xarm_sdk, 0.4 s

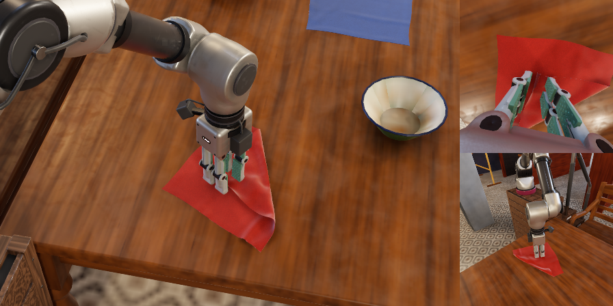R 624 493 788, -1 1 -100, 54 84 1, 28. Camera 797 -333 1789, -13 65 -75, 98 20 1
arm.set_servo_cartesian([624.0, 492.9, 788.0, 179.6, -0.7, 147.3])
arm.set_gripper_position(211)

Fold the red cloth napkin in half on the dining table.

arm.set_servo_cartesian([623.9, 492.9, 782.2, 179.8, -0.7, 147.4])
